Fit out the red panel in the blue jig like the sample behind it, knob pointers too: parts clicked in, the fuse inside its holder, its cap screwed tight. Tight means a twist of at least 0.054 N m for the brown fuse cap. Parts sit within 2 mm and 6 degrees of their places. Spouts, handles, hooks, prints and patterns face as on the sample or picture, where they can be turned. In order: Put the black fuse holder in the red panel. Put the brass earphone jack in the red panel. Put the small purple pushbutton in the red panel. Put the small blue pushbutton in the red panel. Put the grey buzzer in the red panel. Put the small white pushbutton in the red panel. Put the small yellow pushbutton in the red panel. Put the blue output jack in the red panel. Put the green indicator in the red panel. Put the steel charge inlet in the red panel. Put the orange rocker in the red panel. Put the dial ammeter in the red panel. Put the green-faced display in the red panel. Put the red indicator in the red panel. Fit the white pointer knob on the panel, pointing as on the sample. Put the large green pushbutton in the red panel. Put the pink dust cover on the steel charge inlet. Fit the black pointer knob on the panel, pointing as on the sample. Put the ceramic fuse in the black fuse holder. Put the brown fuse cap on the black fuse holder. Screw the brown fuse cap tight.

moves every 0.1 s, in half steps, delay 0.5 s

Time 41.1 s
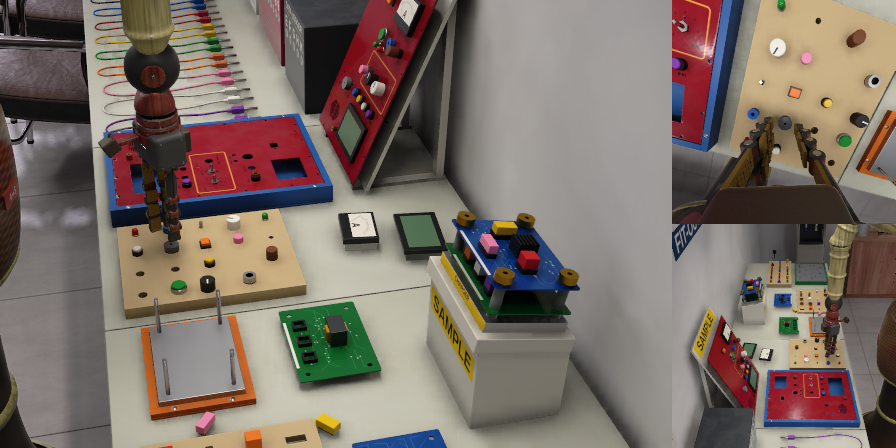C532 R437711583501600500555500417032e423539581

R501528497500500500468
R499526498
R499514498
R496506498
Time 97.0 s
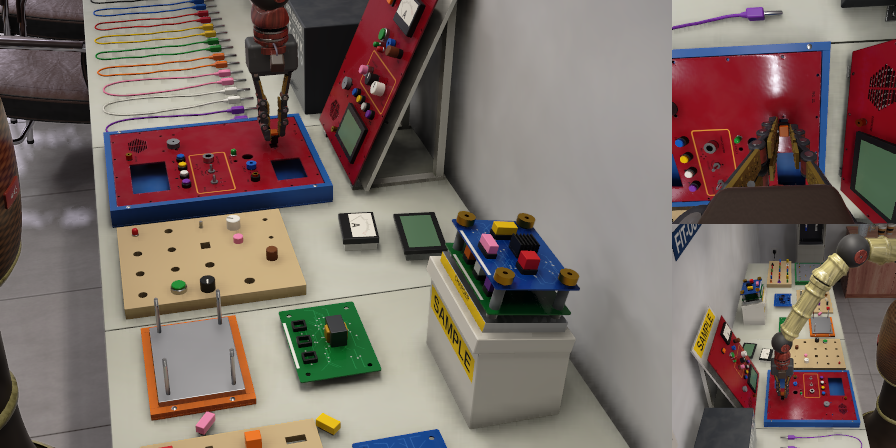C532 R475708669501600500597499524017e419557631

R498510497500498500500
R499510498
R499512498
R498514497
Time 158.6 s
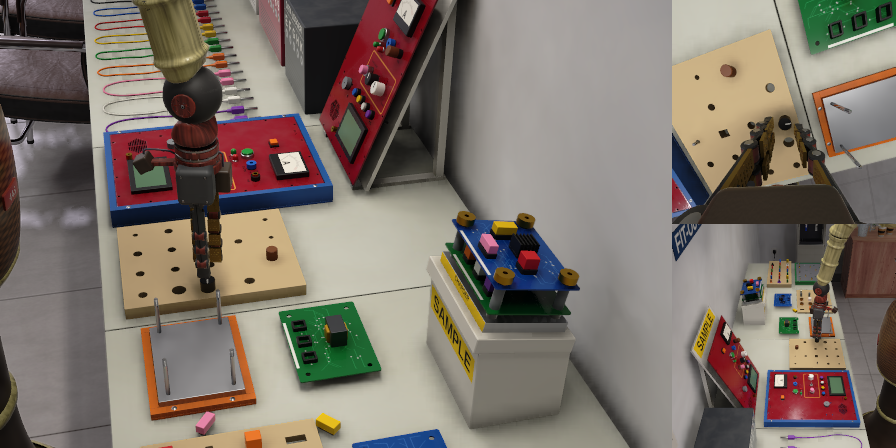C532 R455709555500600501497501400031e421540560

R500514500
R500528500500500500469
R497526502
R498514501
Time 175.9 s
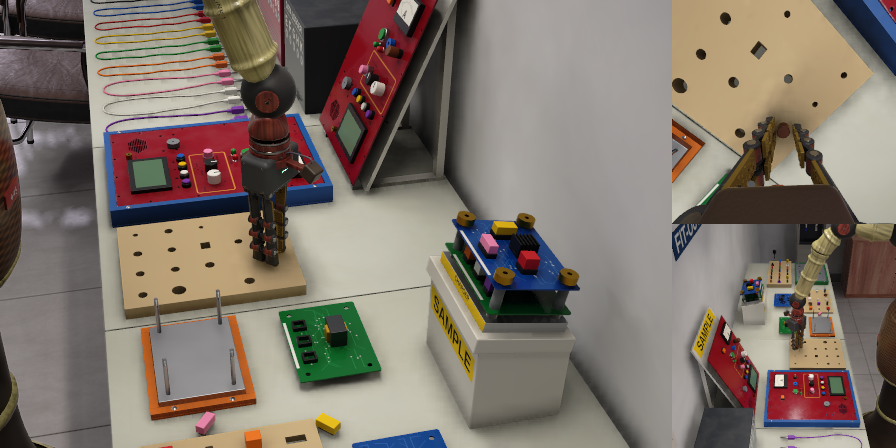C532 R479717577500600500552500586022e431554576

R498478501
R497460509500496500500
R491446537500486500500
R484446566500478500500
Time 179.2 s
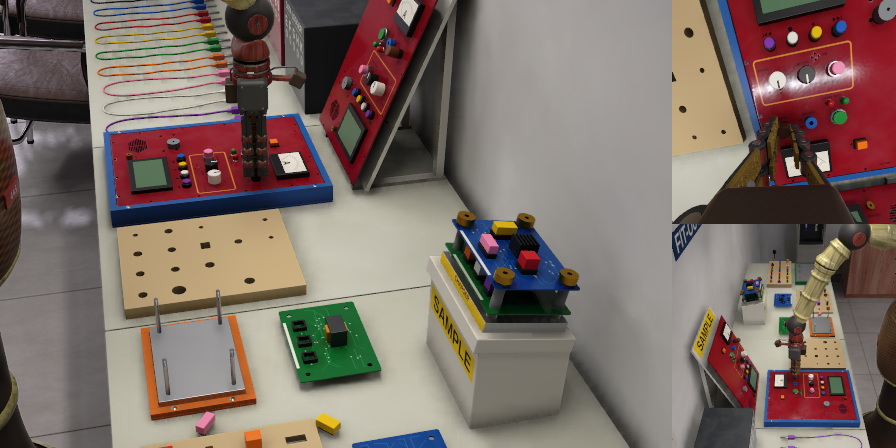C532 R469710635500600500491500600016e421550614

R498500497500598500500
R498500497502604499500
R498500497502606499500
R498500497500606500500
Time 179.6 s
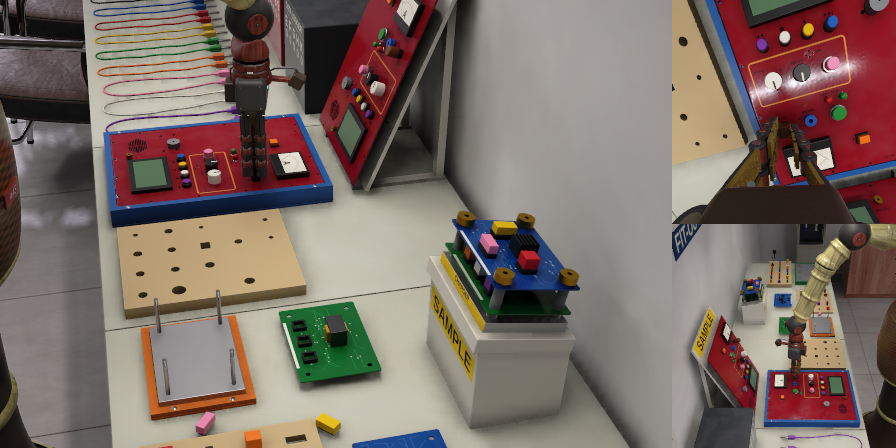C532 R469710635501600500512500599016e421550614

R498500497500606500500
R498500497501608497500
R496500498499608498500
R498500497500606500500
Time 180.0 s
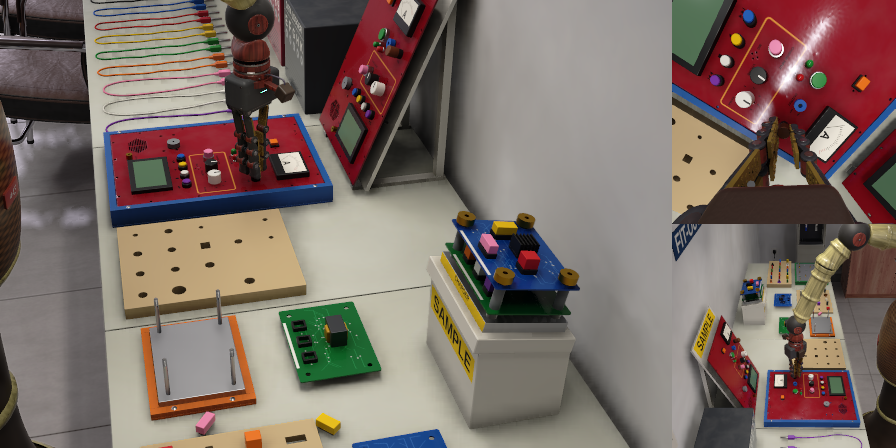C532 R469710635500600500577500564016e421550613

R498500497500606500500
R498500497499606498500
R496500498499606498500
R498500497499606498500
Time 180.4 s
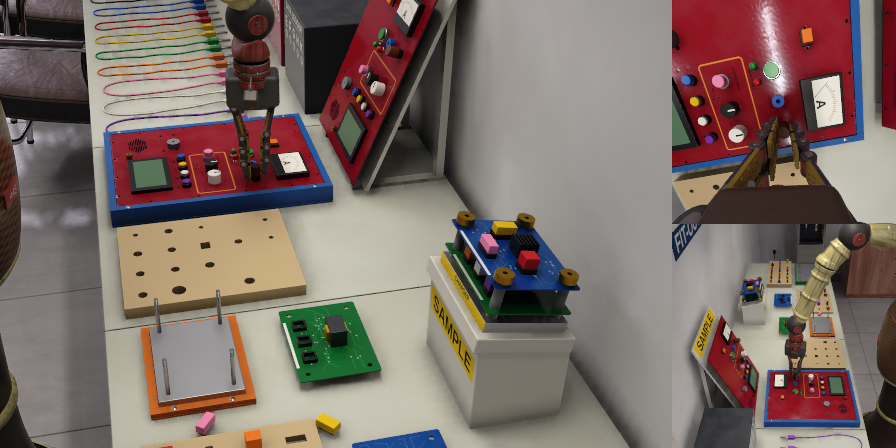C532 R469710635500600500599500489016e421550613

R498500497500606500500
R498500497500606500500
R499500498498606501500
R499500498498608501500
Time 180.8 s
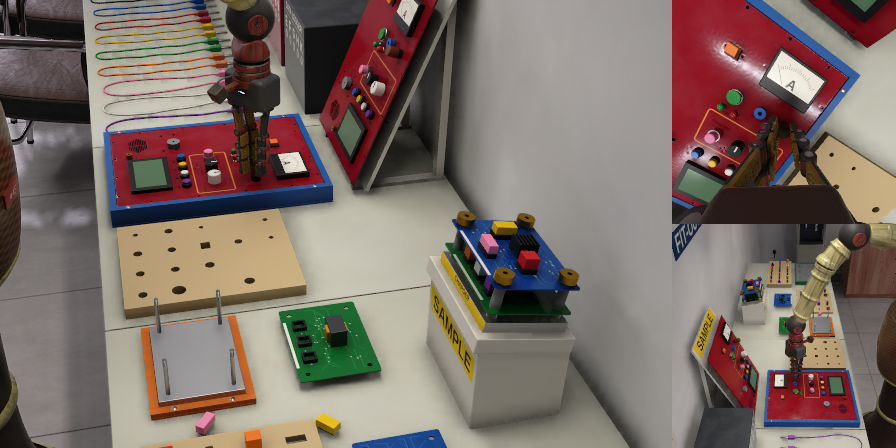C532 R469710635500600500562500421016e421550613

R498500497499608498500
R498500497499606498500
R499500498500606500500
R499500498501606502500
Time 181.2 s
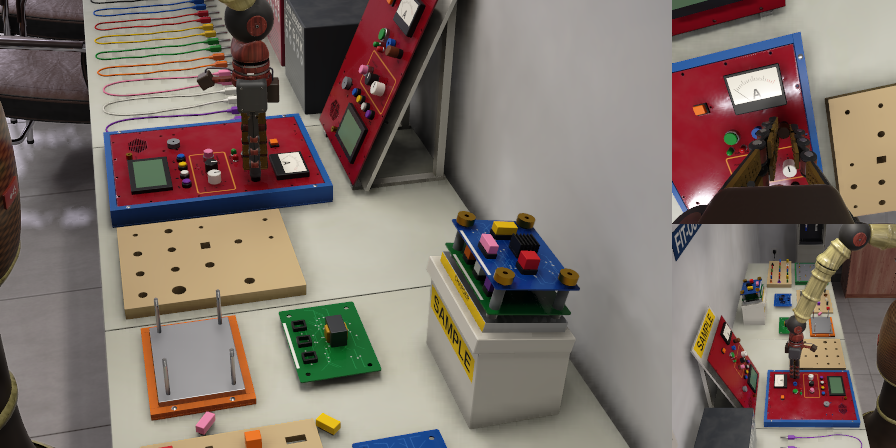C532 R468710635500600501497501400016e421550613

R498500497500606500500
R498500497500606500500
R499500498500606500500
R499500498501608502500
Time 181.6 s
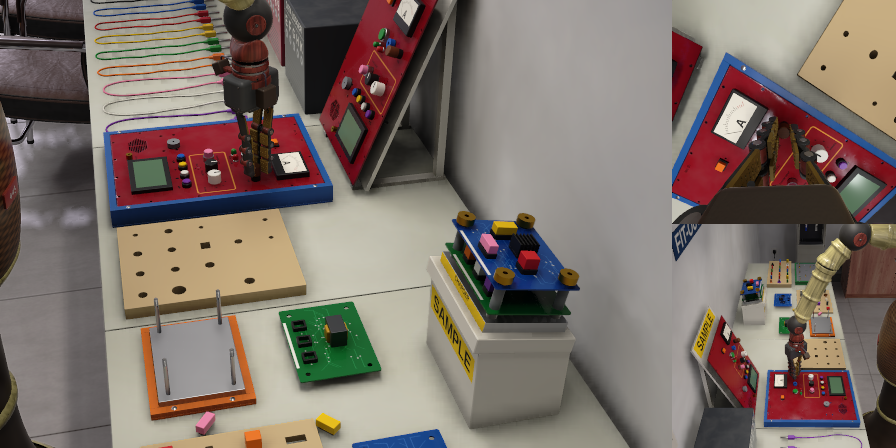C532 R468710635501600500420501440016e420550613

R498500497501604502500
R498500497500590500500
R498500497500572500510
R498498497500542500507
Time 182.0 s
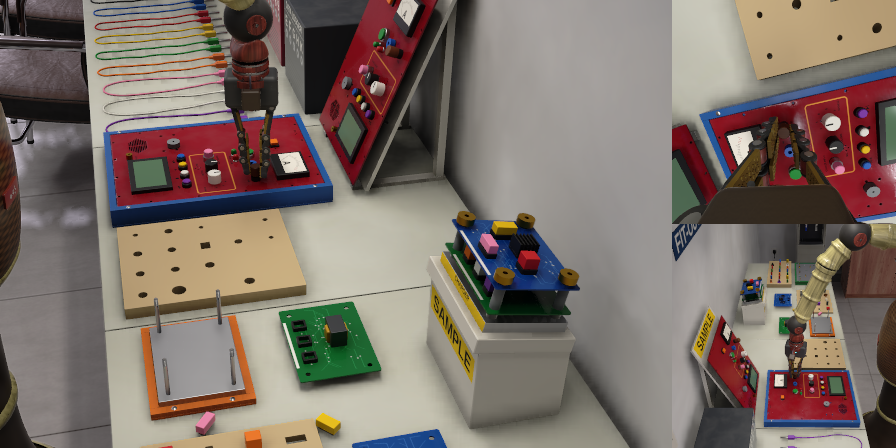C532 R468710635501600500400501505016e420550613

R498498497500516500500
hold
hold
hold
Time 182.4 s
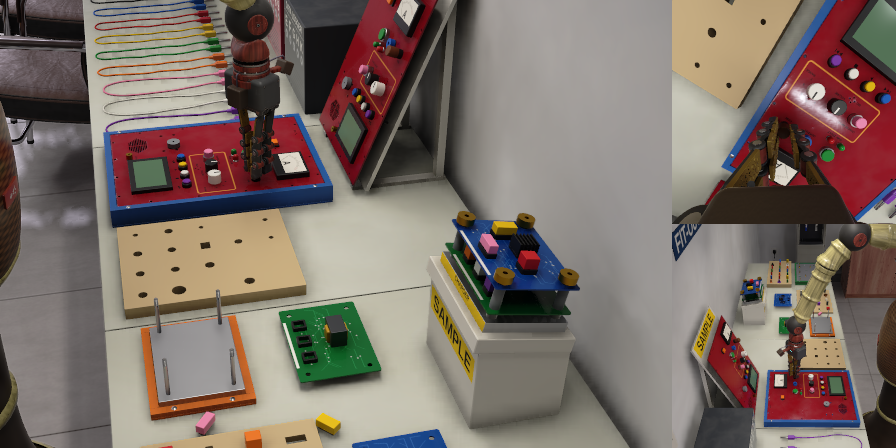C532 R469710635501600500432501573016e420550613

R497496499502496499500
R497496499502470499500
R496496498500440500500
R496496498500416500500
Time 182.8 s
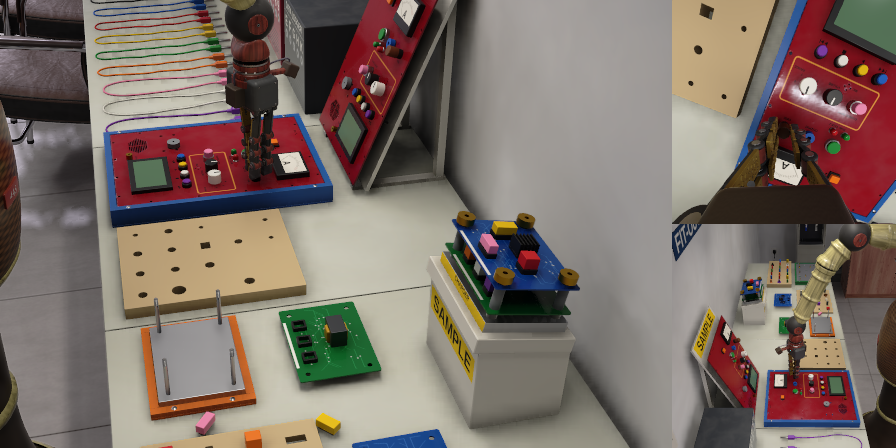C532 R469710635500600499437501578024e420550613

R497498499500400500500
R498498497500392500500
R498496497500390500500
R499496498500392500500
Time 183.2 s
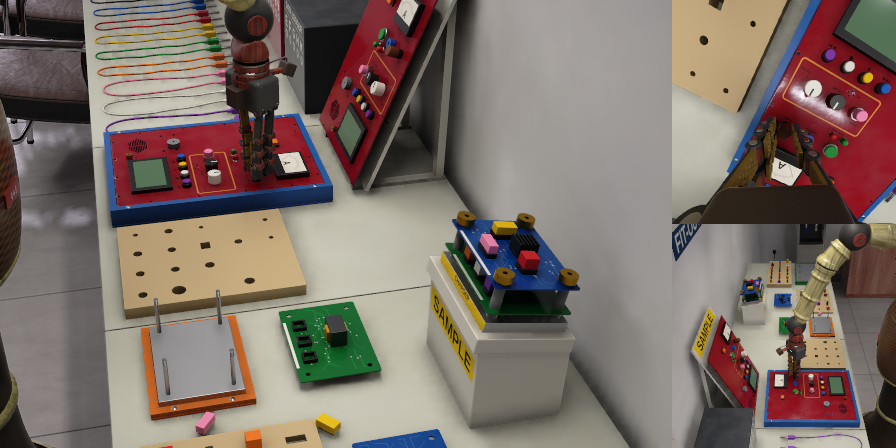C532 R469710635501600500421501561023e420550613

R497496499500392500500
R496496498500392500500
R498496497500392500500
R499496498500390500500
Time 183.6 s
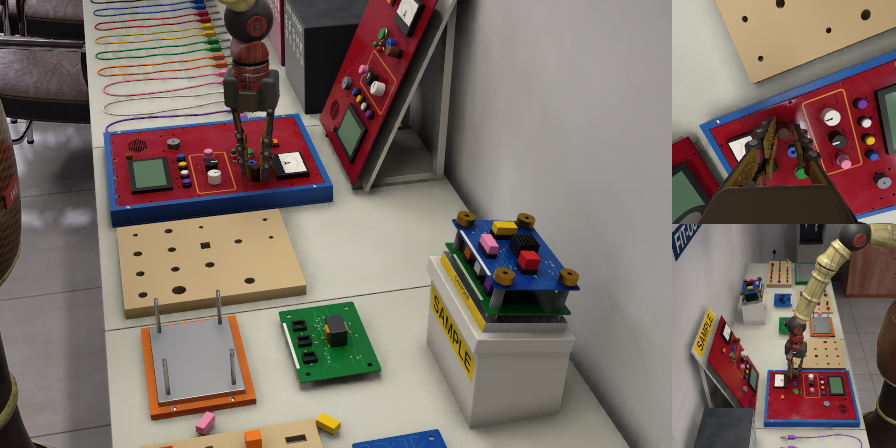C532 R469710635501600500401501487023e420550613

R499496498500390500500
R499496498500392500500
R499496498500392500500
R499496498500390500500
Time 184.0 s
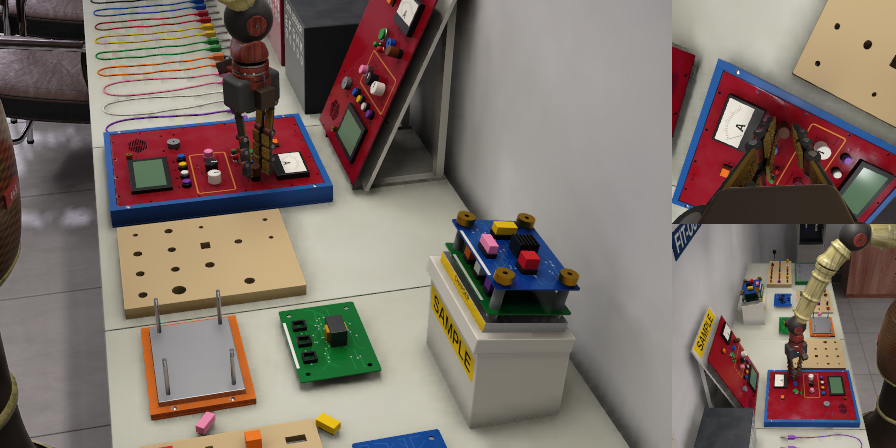C532 R468710635501600500442501419023e420550613

R498496497500390500500
R499496498500392500500
R499496498500392500500
R499496498500392500500
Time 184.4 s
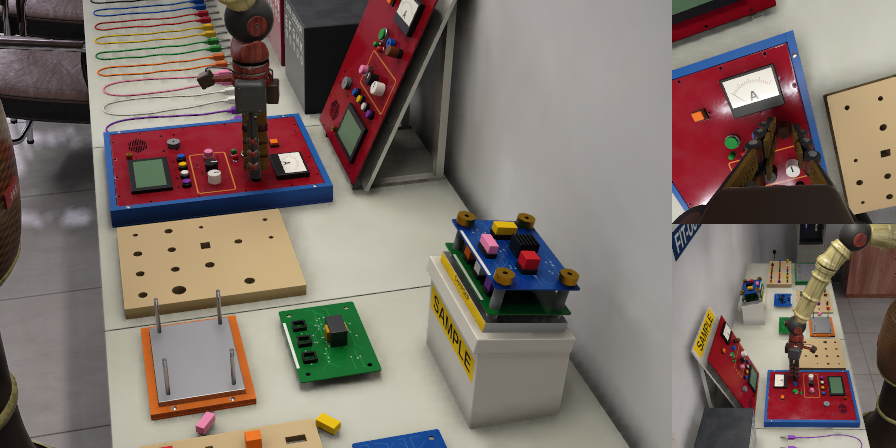C532 R468710635501600500510500401023e420550613

R497498499500390500500
R497496499500390500500
R498496497500394500500
R499496498502408499500
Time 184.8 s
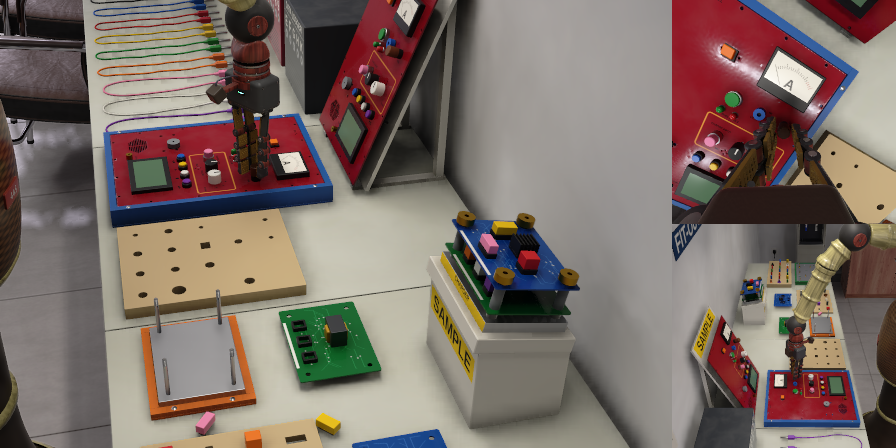C532 R469710635500600500586500448023e420551613

R499498498502426499500
R496496498500458500500
R496496498500486500500
hold
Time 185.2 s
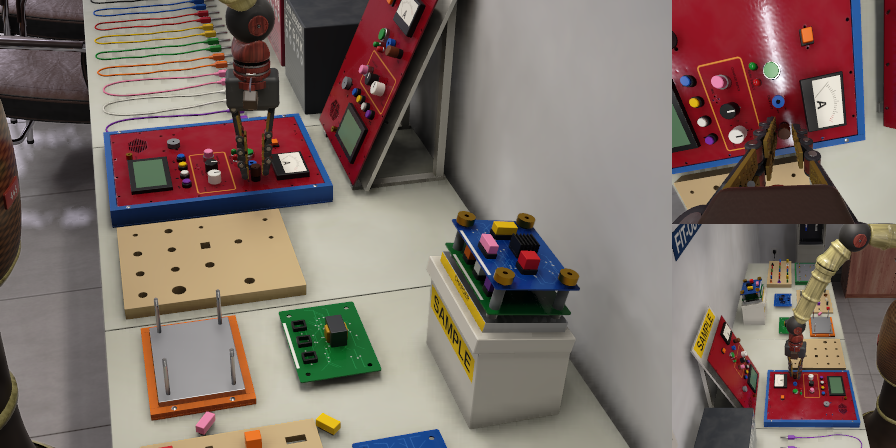C532 R469710635500600500598500518023e420551613

R499496498500500500491
hold
hold
hold
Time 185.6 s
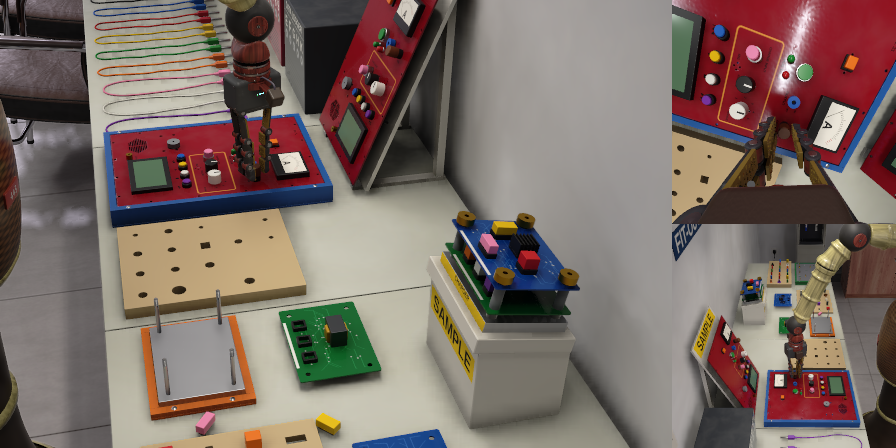C532 R468710635500600500581500559023e420551613

hold
hold
hold
hold
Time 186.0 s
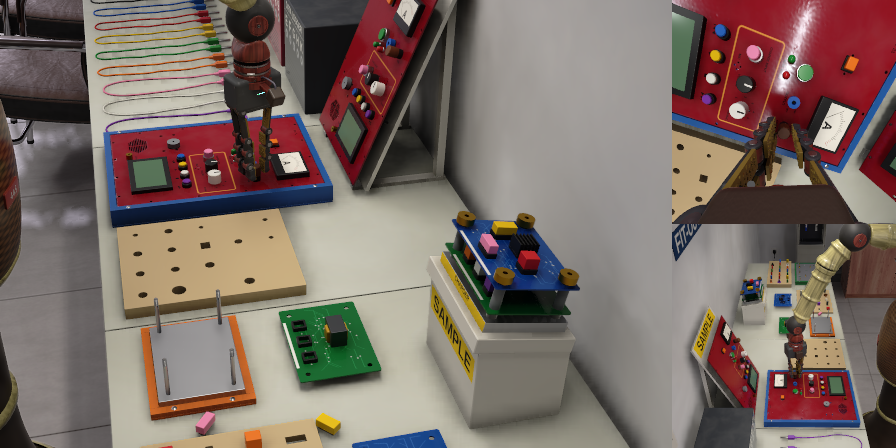C532 R469710635500600500581500559023e420551613

R496496498500500500495
hold
hold
hold
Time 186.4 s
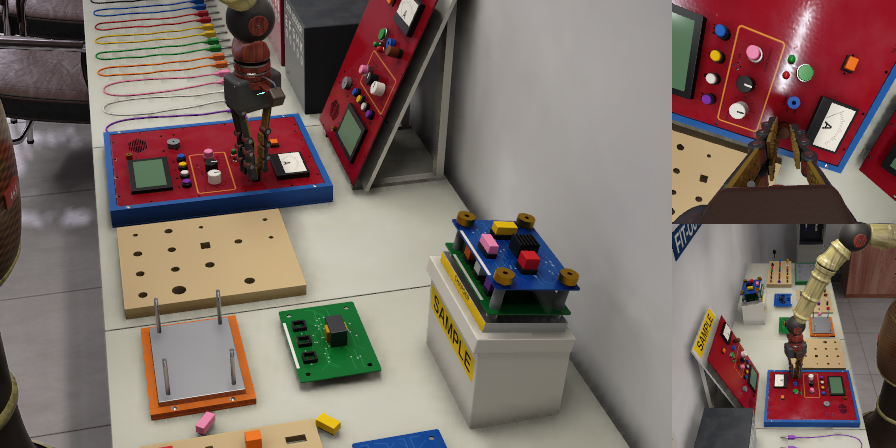C532 R469710635500600500581500559017e420551613

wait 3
R498496497500530500500
R498496497500564500500
R498496497500586500500
R496496498500600500500
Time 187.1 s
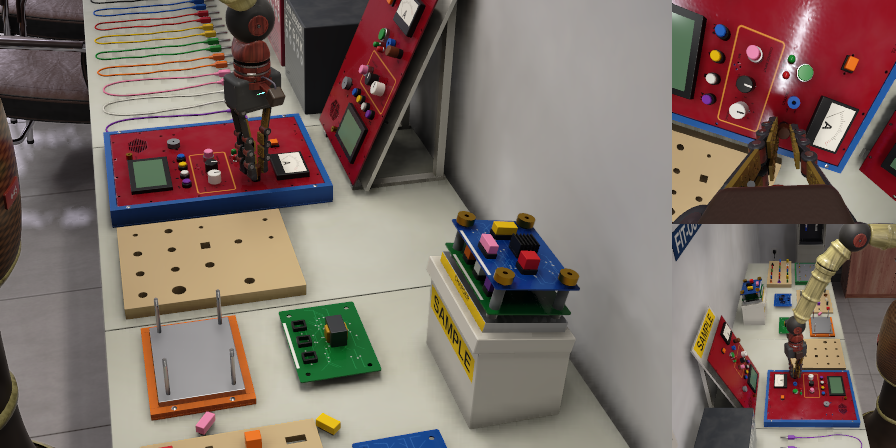C532 R469710635500600500581500559017e420551613

R496496498500608500500
R496496498500608500500
R496496498500608500500
R496496498500610500500
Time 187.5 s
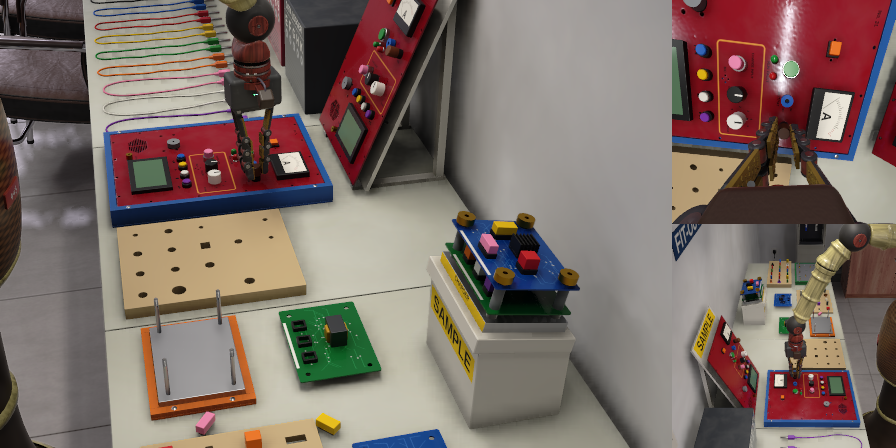C532 R469710635500600500597500522017e420551613

R496496498500610500500
R496496498500608500500
R496496498500608500500
R497496499500610500500
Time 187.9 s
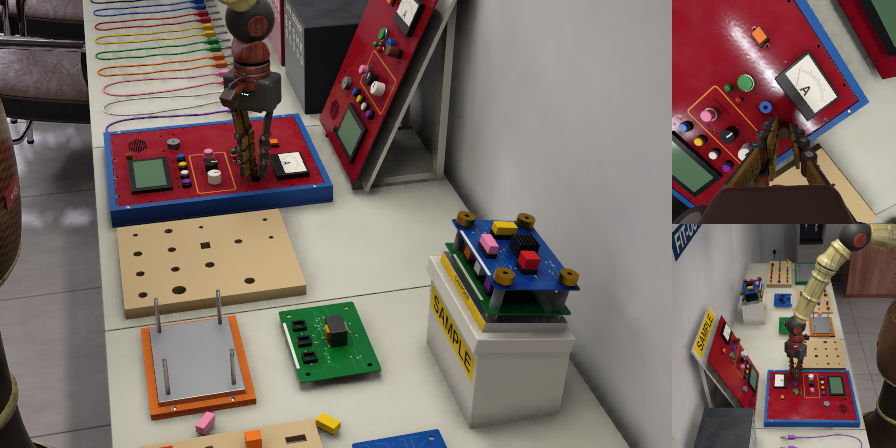C532 R469710635500600500583500444017e420551613

R497496499498610501500
R499496498500608500500
R498496497500608500500
R499496498500610500500
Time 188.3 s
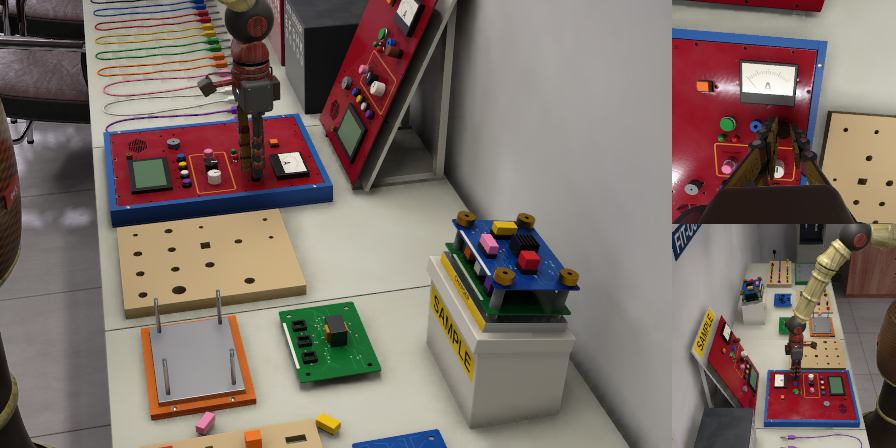C532 R469710635501600500515500401017e420550613

R499496498500608500500
R497496499500608500500
R499496498500610500500
R499496498500610500500
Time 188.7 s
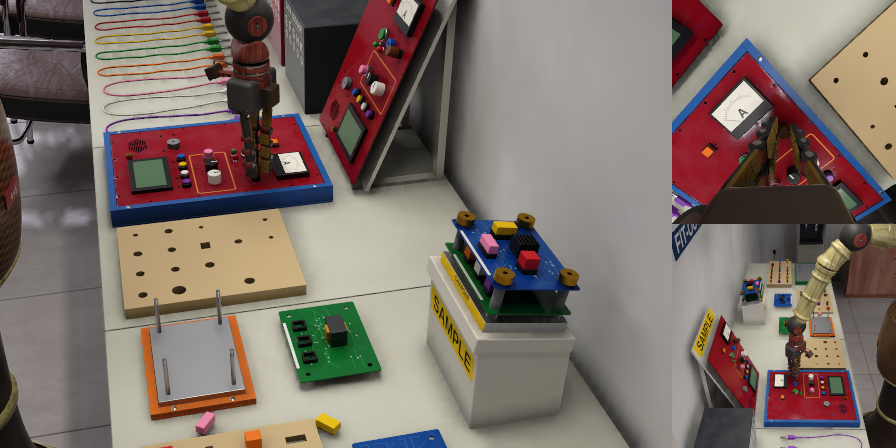C532 R468711635501600500446501416017e420551613

R499496498500608500500
R499496498500606500500
R499496498500594500500
R499496498500574500510
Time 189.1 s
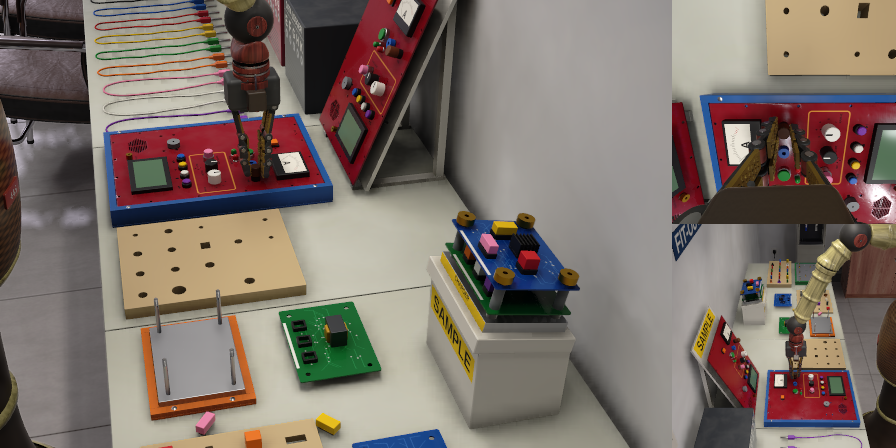C532 R468711635501600500402501482017e419551613

R499496498500542500506
hold
hold
hold
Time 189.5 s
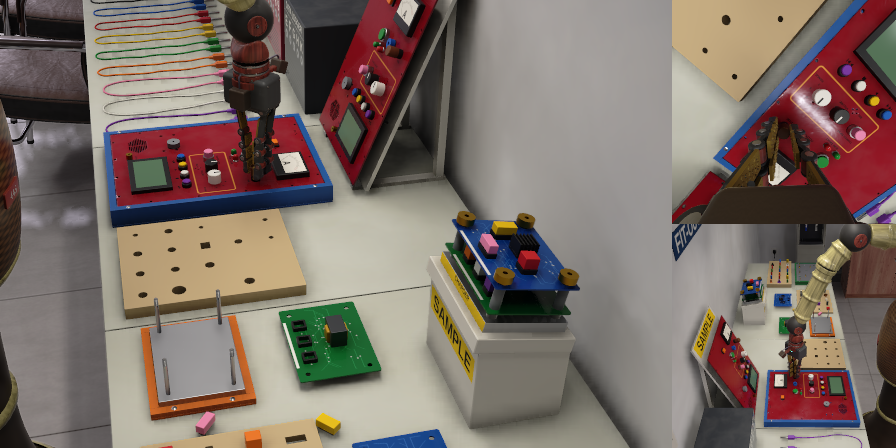C532 R469711635501600500424501565017e419551613

hold
R496498498500496500500
R496496498500470500500
R496496498500440500500
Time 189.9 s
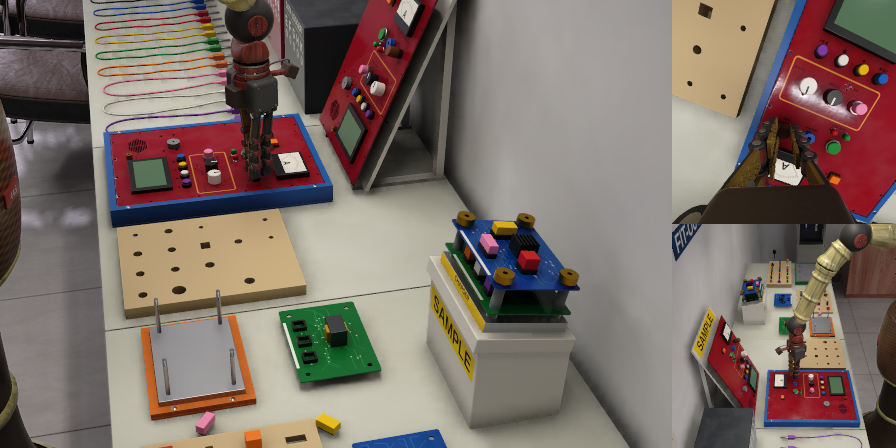C532 R469711635501600500437501578020e419551613

R499496498500416500500
R499496498501400502500
R499496498501392502500
R498496497502392499500
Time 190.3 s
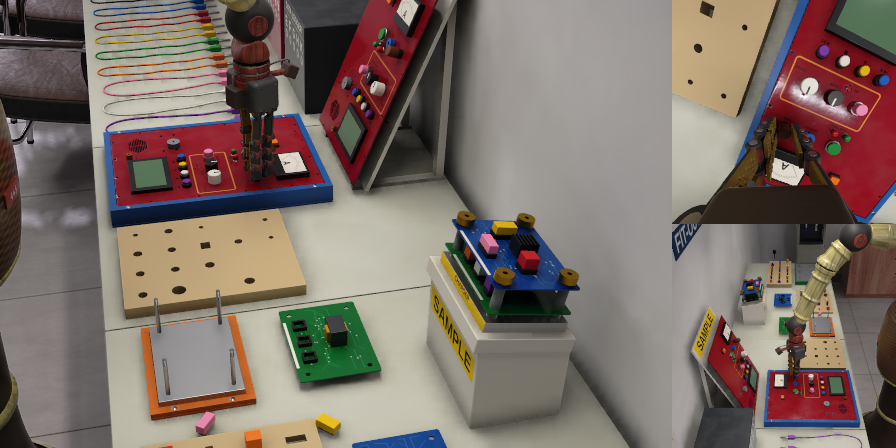C532 R469711635501600500434501575023e419551613

R496496498502392499500
R496496498500390500500
R496496498500390500500
R499498498500392500500
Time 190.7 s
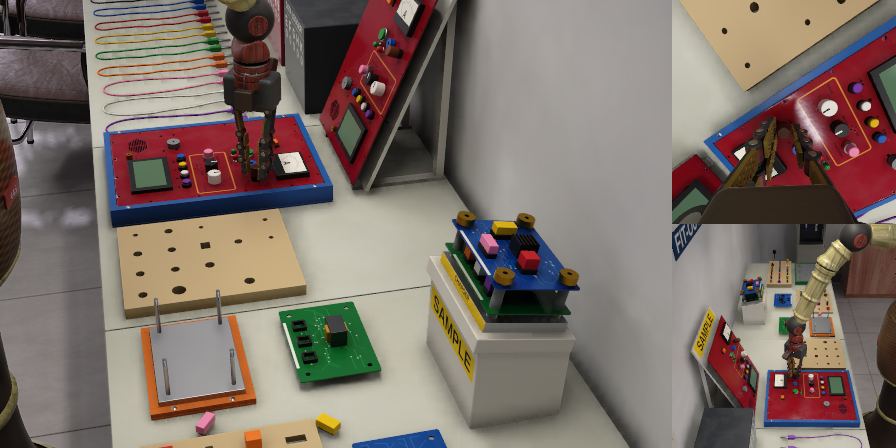C532 R469711635500600500400500508023e420551613

R499496498500392500500
R499496498500390500500
R499496498500390500500
R498496497500392500500
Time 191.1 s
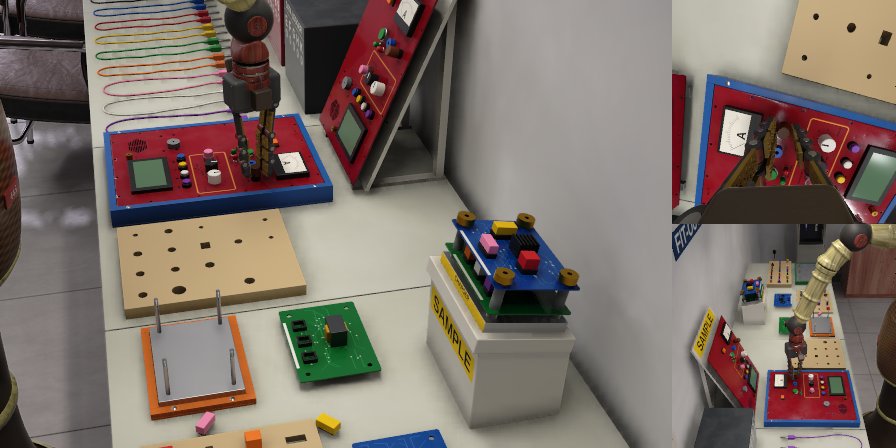C532 R468711635501600500427500432023e419551613

R498496497500392500500
R499496498500392500500
R497498499500392500500
R497498499500390500500
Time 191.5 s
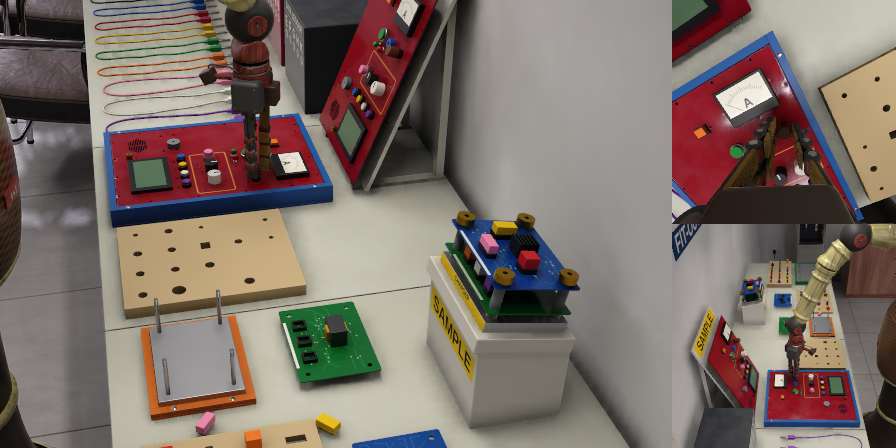C532 R469711635500600500500500400023e419551613

R499496498500390500500
R499496498500392500500
R499496498500392500500
R498496497500394500500
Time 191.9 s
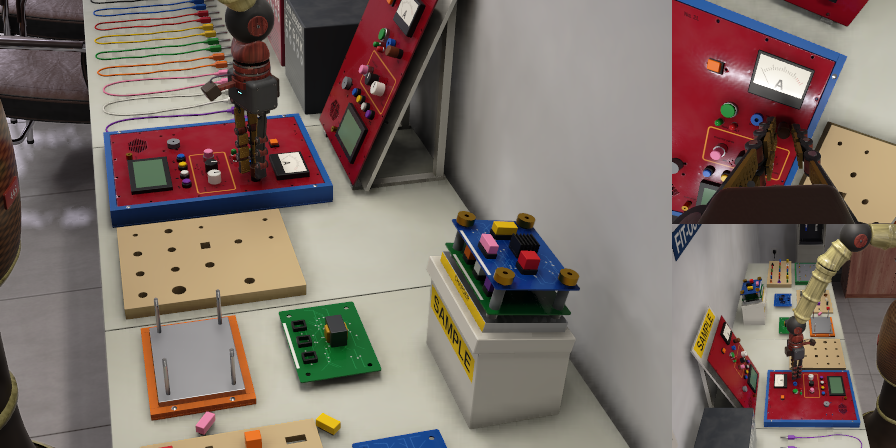C532 R468711635500600500573500432023e419551613

R498496497502406499500
R497496499502426499500
R497496499500458500500
hold
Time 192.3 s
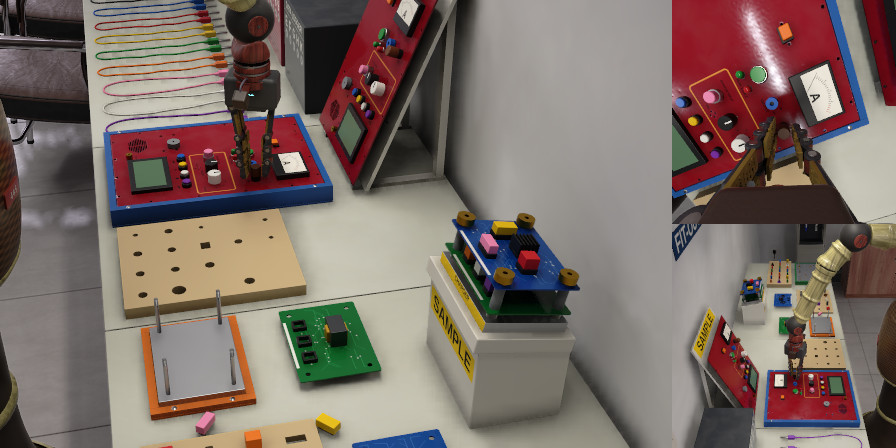C532 R469711635500600500600500497023e419551613

hold
R499496498500500500491
hold
hold
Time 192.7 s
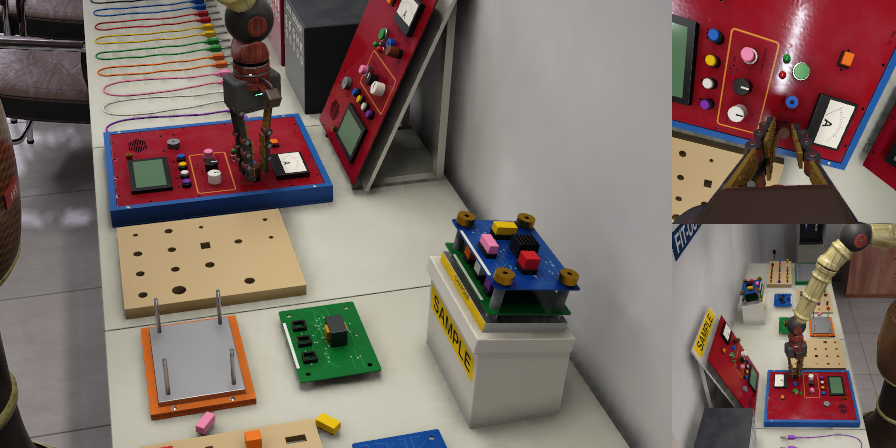C532 R469711635501600500581499558023e419551613

hold
hold
hold
hold
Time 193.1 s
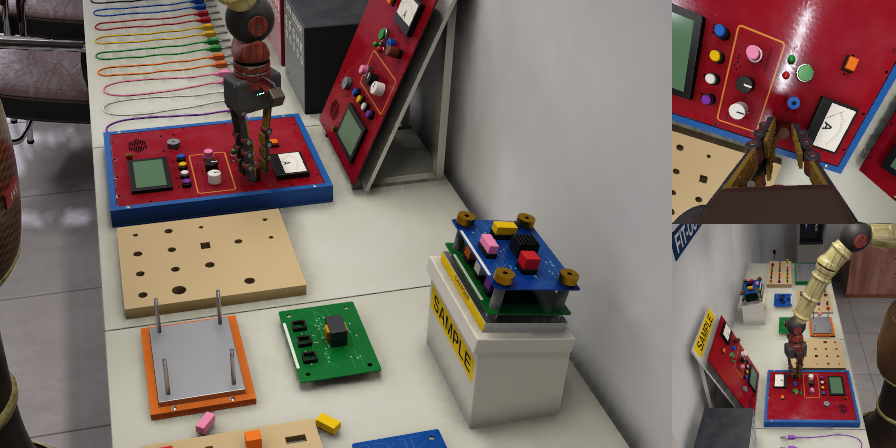C532 R469711635500600500581500559023e419551613

hold
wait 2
R498496497500530500496
R498496497500562500500
R496496498500586500500
